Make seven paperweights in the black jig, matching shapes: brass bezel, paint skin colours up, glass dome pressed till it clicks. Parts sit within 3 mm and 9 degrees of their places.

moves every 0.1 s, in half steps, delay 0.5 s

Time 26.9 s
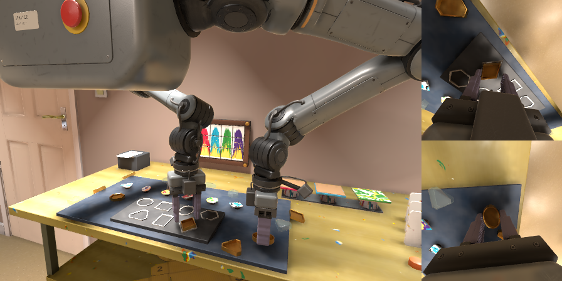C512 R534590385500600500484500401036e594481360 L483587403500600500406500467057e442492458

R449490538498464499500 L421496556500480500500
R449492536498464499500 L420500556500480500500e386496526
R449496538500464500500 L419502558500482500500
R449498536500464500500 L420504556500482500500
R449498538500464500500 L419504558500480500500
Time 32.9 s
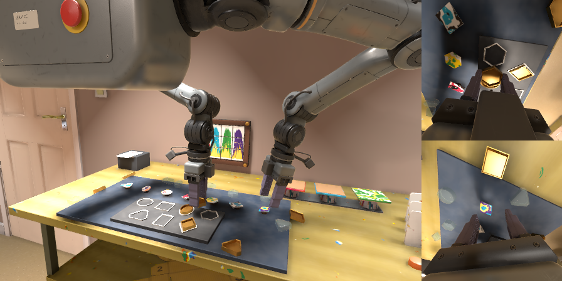C512 R552584422480598507517510402057e595475363 L497587418500600500464500407043e444487458

R523524500494524507500
R508514500497514503500
R501504502
hold
hold
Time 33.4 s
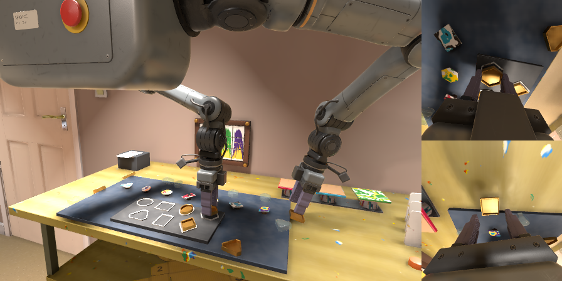C512 R571590423473596509484505401057e595476359 L502590416500600500467500406043e446491454

hold
hold
R498500499
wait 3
R495512503 L500506500
R493524504 L500514500
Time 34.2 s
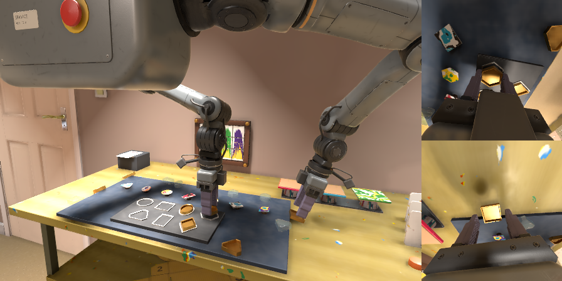C512 R572592423472596509478503403057e595477359 L502590416500600500467500406043e446491454

R493522502 L500516500
R496514501501502498500 L500512500
R498508501
L500502500
hold
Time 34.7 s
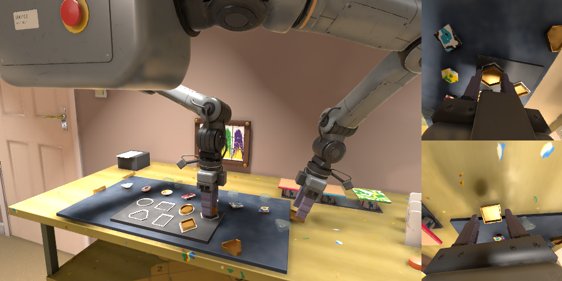C512 R570595423472596509478503402057e595479361 L502591416500600500467500406043e446492454

R500500500502500501480 L500500500500500500510
R500500500 L500500500500500500509
hold
hold
hold
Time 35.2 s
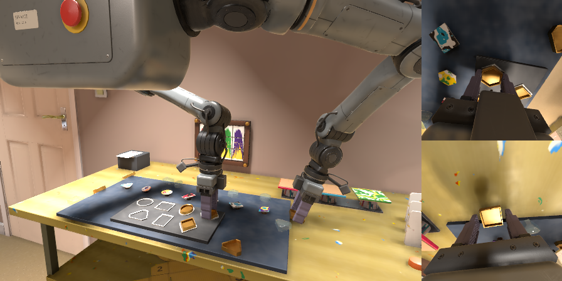C512 R570597423473596510477503403057e594480361 L502593416500600500467500406043e446493453

hold
hold
R500500500500500500492
hold
hold
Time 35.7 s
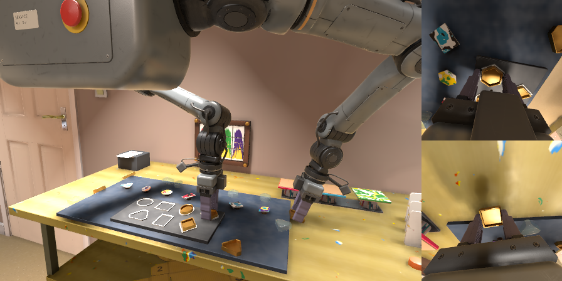C512 R570597423473596510477504403042e594480361 L502593416500600500467500406052e446493453

R500488500 L500490500
R498476499 L497478503500500500514
R485464500499500498500 L483472516501504498500
R467460502497502497500 L464472534499508496500
R436464506497502495500e501486511 L442476555500512494500
R414468507495502495500 L428482570500514492500e409468563
R401476505495502495500 L421488575500514492500e398468558
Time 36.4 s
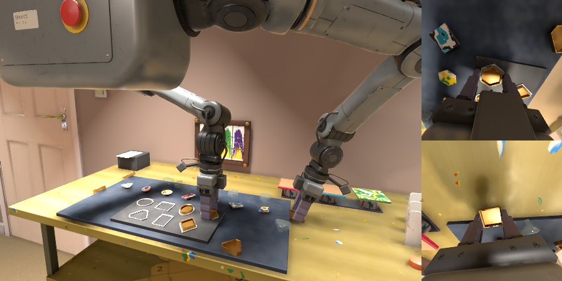C512 R570595423473596511477504403042e595479360 L501591416500600500467500406052e446492454

R401482505498502493500 L421490575500514494500e395474547
R400488503498502493500 L421494575500514494500e391470540
R400490505497504495500 L423494575502514492500e389474529
R399492507497504495500 L420496576502514492500e385476520
R401496505496502493500 L421498575500514492500e383474511
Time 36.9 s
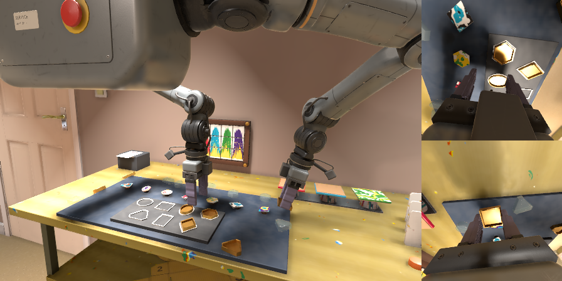C512 R557586424477597508476503403042e595476362 L490585427505600500459502409066e431486466

R401498505496502493500 L421498575502514492500e390472502
R400498505497502495500 L420498576502514494500
R400500505498502493500 L421500575502514494500
R400502505496502493500 L423502575502514492500
R400504505496504493500 L420504576502514492500
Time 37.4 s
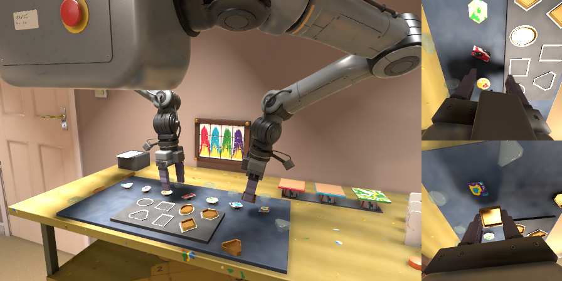C512 R527583425484598506473502404042e588481383 L466583450512599499446506416066e394477476

R401506505498504493500e406522583 L420504576502514492500
R400508505498502493500e399516577 L421504575504514493500e425498470
R401510505498502493500e390502575 L421506575504514493500e436504469
R406514505498504493500e389502562 L421510573504514493500e451500475
R414518505497504495500e394500549 L423512575504514491500e466498481
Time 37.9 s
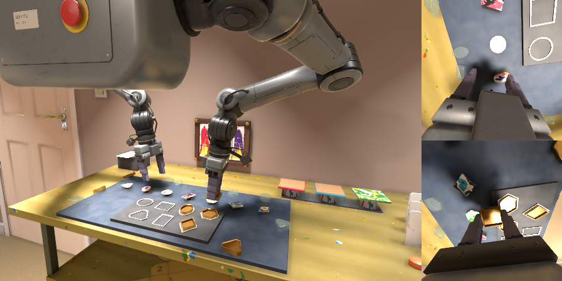C512 R499583427490599503471500404042e569489408 L444583471519598498436511424066e367472472

R440520501497502495500e417494534 L426516572504514493500
R467518502499500496500e446496519 L433520565504514493500
R489512503 L455524544504512493500
L475522525503510495500
L491514510e501512498
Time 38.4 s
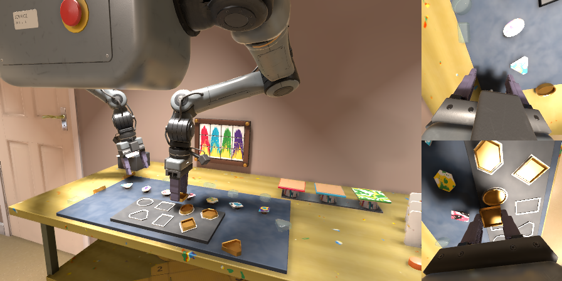C512 R472586428497600501468500405042e539491426 L422585492526597498427518434066e352471464

R500498500500502500504 L497504503e495510495
Le497504497
L500500500500500500500
hold
hold
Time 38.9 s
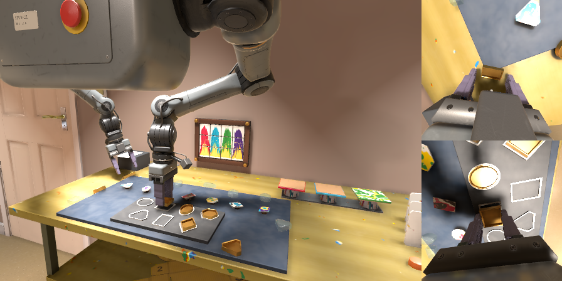C512 R465590429500600500467500405042e532491429 L409591505532595497422525443066e350474463

hold
R502508501 L505512497
R502516501 L509522496501502498500
R501516498 L509522496
R498512499 L504516501
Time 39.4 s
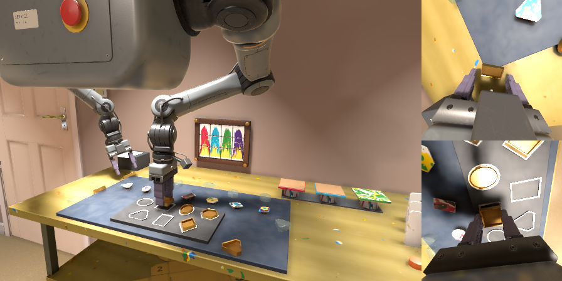C512 R465590429500600500467500406042e532491429 L409591505532595498422525443066e350474463

L501508502
hold
hold
R500500500500500500510 L500500500500500500480
R500500500500498500509
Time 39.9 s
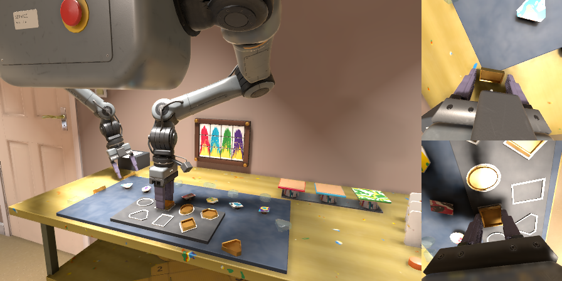C512 R465593429500600500467500406042e532493428 L410595504533594498421526444066e352477464

hold
hold
hold
hold
hold
L501500498500500500492
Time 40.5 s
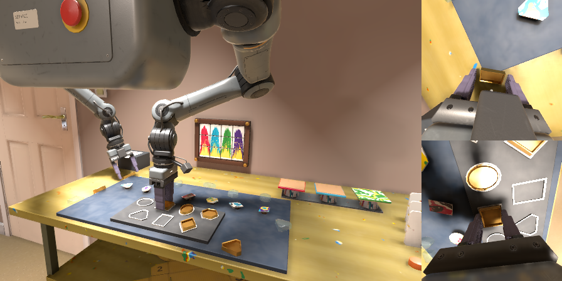C512 R465593429500600500467500405052e532493428 L410595505533594498421526444064e352477464

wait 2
R500490500 L500490500500500500504
R503478497500502500510 L503478497500498500500
R514470487500504500500 L510466486499494504500
R529468475500506500500 L519460466498492506500
R550472457500508500500 L536464441497488510500
R565480442498508499500 L550472420497486512500e499484502
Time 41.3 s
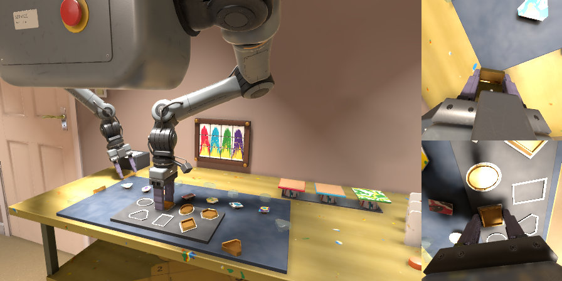C512 R465592429500600500468500405051e532492428 L410595504533595498421526444051e352477464

R573488434499508498500 L557480409497484512500e512492509
R570492436501510498500e565492471 L555484409497484512500e521500514
R570494436500510500500e569492464 L555488409497484512500e534506519
R572498436500508500500e571496456 L557492409497486512500e547508525
R573502434500508500500e571500448 L557496407497486512500e561512528
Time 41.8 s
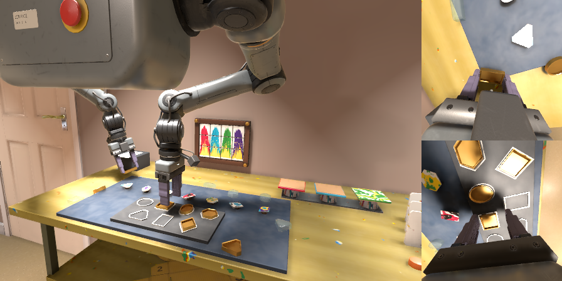C512 R475585420500600500462500408061e544489425 L418585492526597499425520436051e349472463

R571504434498510499500e574500439 L555496407499484510500e574516532
R571508434498510499500e574500428 L555498407499484510500
R570512436500510500500e578500413 L555500407499484512500
R567518439500510500500e582514383 L557500409499482512500
R560522445500508500500e574522364 L557502407499482512500
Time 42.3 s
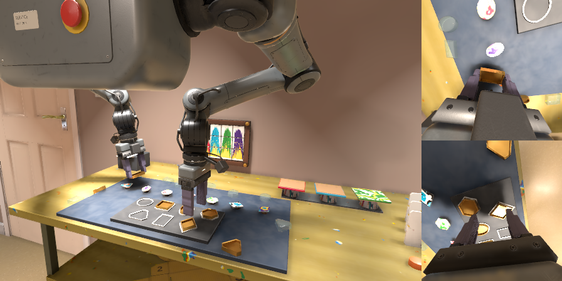C512 R495583401500600501454501411061e563488414 L433582466515599501434510426051e359474468

R541526461500506500500e547520388 L555504407501484513500
R524524479500506500500e523510434 L555506409501484511500
R508514494e507504473 L554508411501482511500e651510477
L555510409501482511500e662488463
L553514415501484511500e654486447
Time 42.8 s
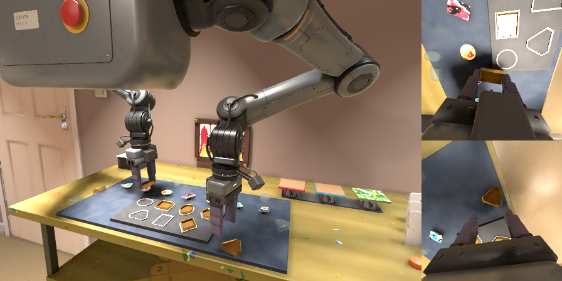C512 R514587384500600500446500416061e584490386 L448582441504600502446504416051e389481475

L545518421501484511500e625500441
L531520444501486511500e581516449
L517520467502490509500e544522464
L508512486501494504500e519514482
hold
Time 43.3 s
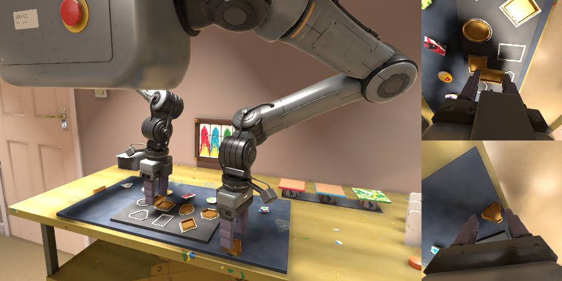C512 R517591382500600500444500417061e587491377 L462585418494600504458501409051e423484470

hold
hold
hold
R500514500 L500508500
R499526502 L499516502
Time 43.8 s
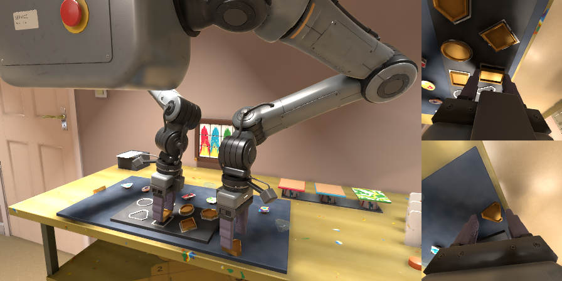C512 R517591382500600500444500417061e587492377 L468589407487599504467500406051e443487459

R500524500 L498516499
R500516500 L500510500
L502506501
R499502502
hold
R500500500500502500480 L500502500500500500510
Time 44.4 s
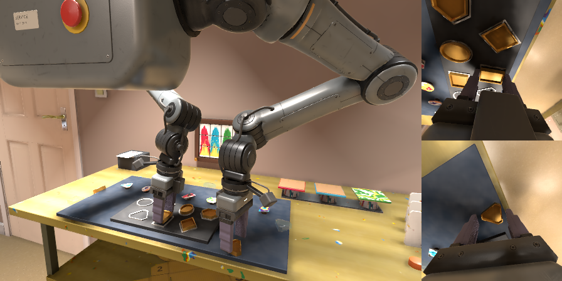C512 R517594382500600500444500417061e587493377 L468591407487599504467500406051e443488458

L500502500500500500509
hold
hold
hold
hold
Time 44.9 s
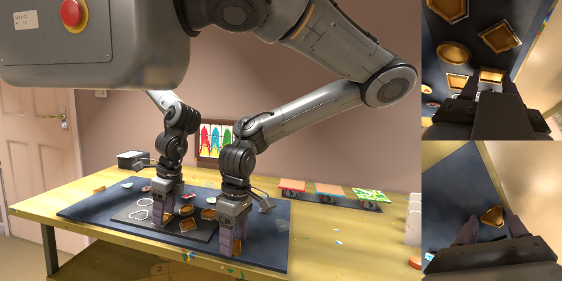C512 R517596382500600500443500418061e587494376 L468592407487599504467500406051e443489458

hold
R500500500500500500492
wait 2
R500488500 L500488500
R498476501 L497476503
R485466509500496500500 L484470514499500496500
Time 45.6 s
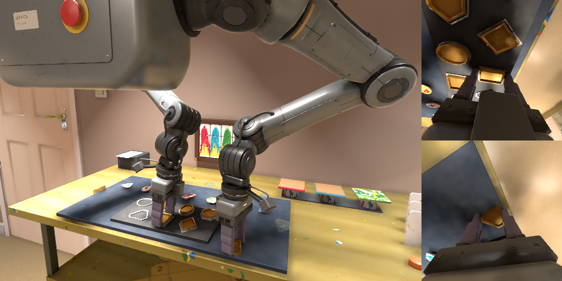C512 R517596382500600500443500418046e587494376 L468593407487599504467500406060e443489458

R467458516500494500500 L464470526498500491500
R439462530500492500500e441512607 L443476545497500489500
R419470541500490500500e411514638 L427482558495500486500
R407478548500490500500e387496648 L419486564493500486500
R406486546500492500500e371476638 L420490562493500486500
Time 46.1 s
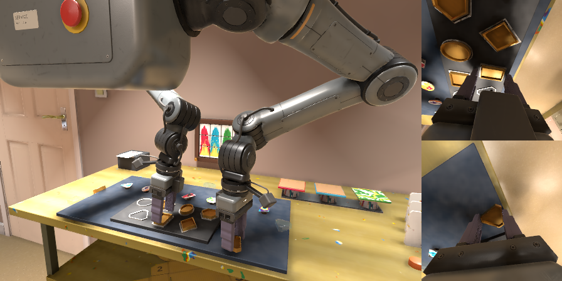C512 R516591382500600500444500417046e586493379 L467588408488599504467500406060e440486461

R407490546499492498500e370466617 L420494562496500484500
R406494544498490499500e380470587 L420496560496500484500
R404498545499490502500e392482559 L420498562495500486500
R406502546500490500500e394476551 L420500562493500486500
R408506544500492500500e399480538 L422500560493500486500
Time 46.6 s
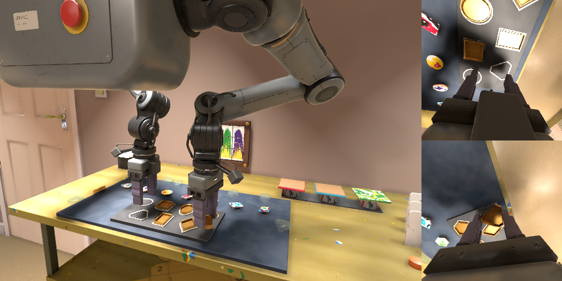C512 R494583393500600501451500413046e561492413 L448583424501600500467500406060e407478475

R410508543501492502500 L422502560496500484500e333498418
R415514542499490502500 L424506561496500484500e345520398
R420520539500490500500 L418508561495500486500e378518398
R441524530502492501500 L415510565497500487500e410506410
R467524516502494501500e475526493 L418514563495500486500
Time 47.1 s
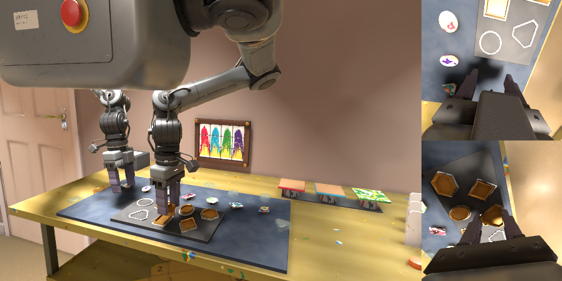C512 R468583406501600500459500409046e530486431 L426583441515599494467499406060e360469469

R490516506500496500500e496524493 L427522558496500484500
L435528553496500484500
L453528537497500487500
L476526521498500491500
L492518506497500495500
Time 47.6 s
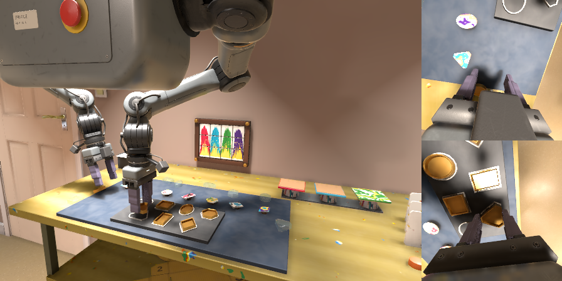C512 R450589415500600500466500406046e515490432 L404585457528595490467499406060e329472445

L499506502499500498500
hold
hold
R500506500 L507512498501500498500
R500514500 L513522497499500496500
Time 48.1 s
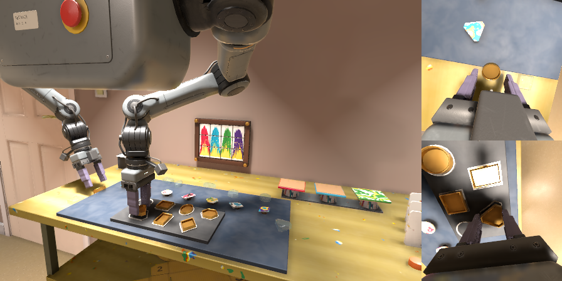C512 R450590415500600500467500406046e515491431 L393592466538592487467500406060e327473441

R500516500 L511522497
R500512500 L507514498
R500506500 L502506499
hold
hold
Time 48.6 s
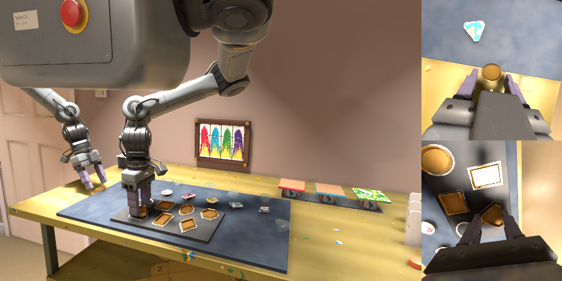C512 R450591415500600500467500406046e515492431 L394594466540591486467500406060e328474443

R500500500500500500510 L500500500500500500480
R500500500500500500509
hold
hold
hold
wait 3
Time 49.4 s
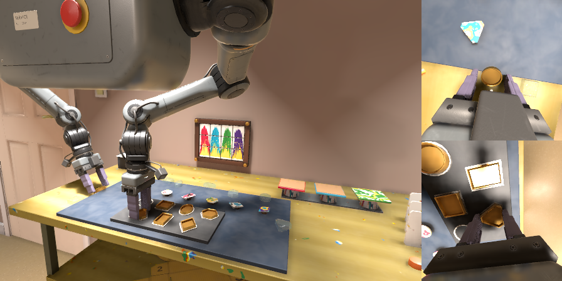C512 R450593415500600500467500406046e514493431 L395596466540590486467500406060e329475444

L500500500500500500492
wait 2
R500490500 L500490500
R503478503 L502476499
R516468508 L512462495503500505500
R535466517500500500497 L526454486503500511500
R560472530 L553456470505500514500
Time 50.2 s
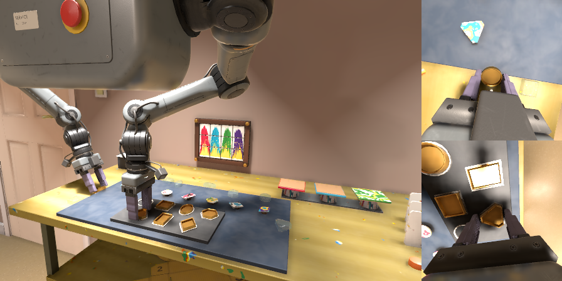C512 R450593415500600500467500406055e514493431 L395596466540591486467500406045e329475444

R579480539 L575464457504500516500
R588486543 L589474451504500516500
R588492543e585468485 L590484449506500516500
R588496543e577468481 L590492447506500516500
R587500545e576470476 L590498447504500517500
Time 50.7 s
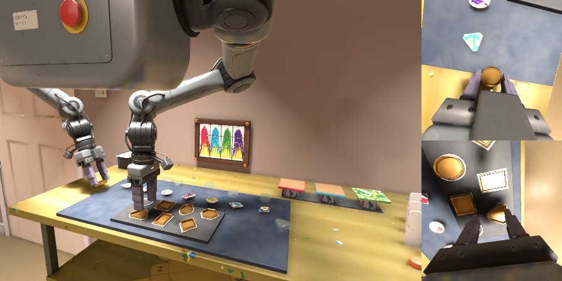C512 R457585419500600500467500406052e523487432 L401586462534593489467500406045e328472443

R589506546 L590504447504500517500
R588510543 L588508446504500516500e654530569
R583516540 L583516449506500516500
R575522536 L575524457506500516500
R552524524500498500500 L554526468504500516500
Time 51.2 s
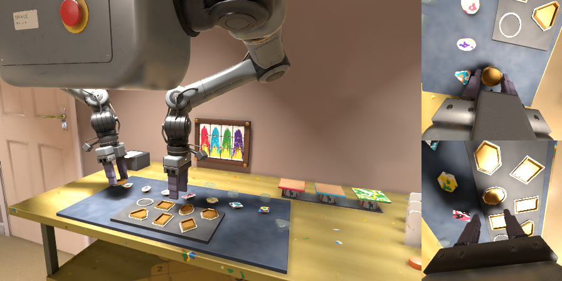C512 R479583430500600500467500406052e542480429 L423582449520598493467500406045e341476457

R526522513 L525524482503500513500
R507516506 L508514494502500507500
hold
hold
hold
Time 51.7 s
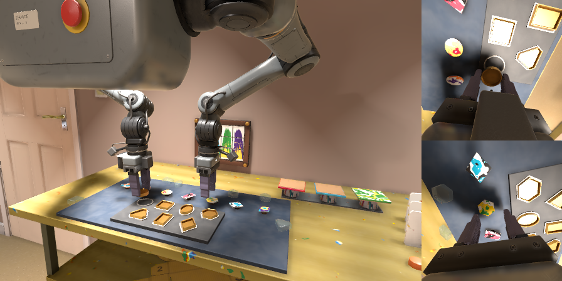C512 R503588441500600500468500405052e560477420 L447587435503600499467500406045e388487473

hold
L500500500
R500504500 L500504500
R500512500 L498512501
R500518500 L498516501
R500516500 L498514501
R500514500 L500508500
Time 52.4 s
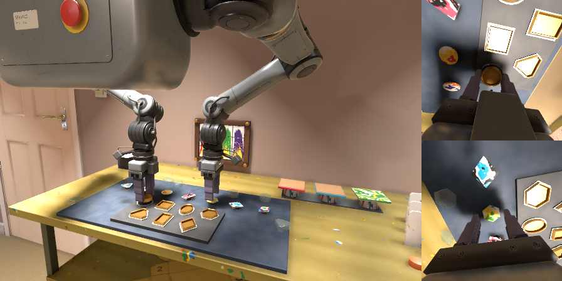C512 R503590442500600500468500405052e560478419 L448589435500600500467500406045e393489473

R500510500 L500504500
R500506500 L500502500
R500502500
hold
R500500500500502500485 L500502500500500500510
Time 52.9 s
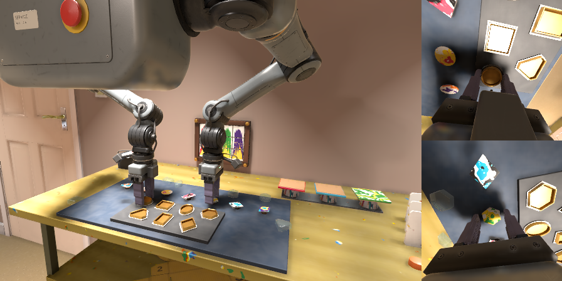C512 R504594442500600500468500405052e559481419 L448592435500600500467500406045e392490473

L500502500500500500509
hold
L500502500
hold
hold
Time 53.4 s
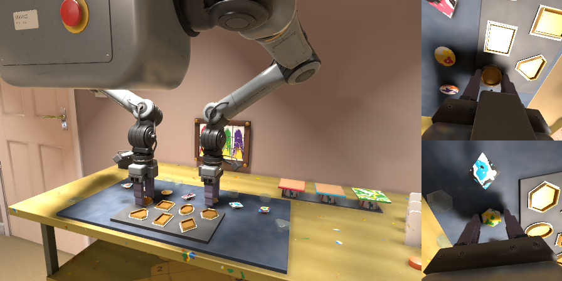C512 R504595442500600500467500406052e559481419 L448592435501600500467500406045e392490472

hold
hold
R500490500 L500488500
R501480498 L499478504500498500507
R499470489e508476500 L496474522500494500500
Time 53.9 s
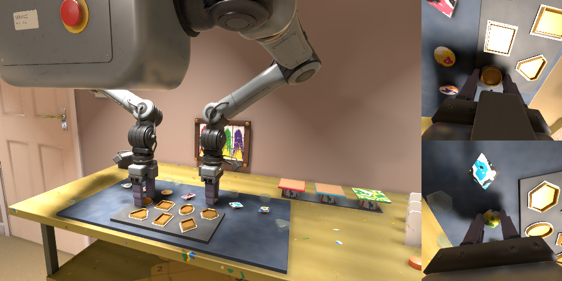C512 R504595442500600500467500406037e559481419 L448593435500600500467500406054e392491472

R496464474 L489474543499492502500
R496468445 L482482570499488502500
R494478420 L479492588500484500500e454468503
R492494409 L478502592500484500500
R495506416 L480510586500486500500
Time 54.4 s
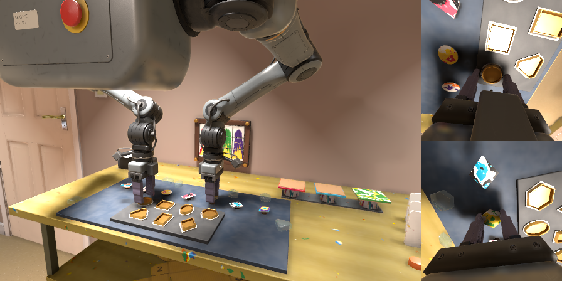C512 R504592441500600500467500406037e560480419 L447590436501600500468500405054e392489473

R497514439500500500500 L484516560500486500500
R496518466e501512498 L491518533500488500500
R498512485 L498512516
hold
hold
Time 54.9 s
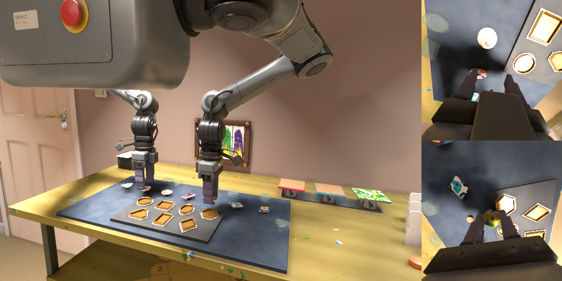C512 R502586421500600500467500406037e565479415 L442588459500600500482500402061e380481474

hold
R500508500 L500508500
R500514500 L502516501
R500512500 L502518499
R500508500 L500516500
L500512500
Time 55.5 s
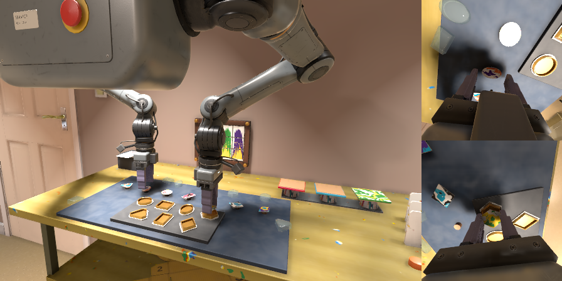C512 R502589416500600500467500406037e565481415 L441590464500600499487499401061e378482473

L501508498
hold
hold
R500500500500500500507 L500500500502500501484
hold
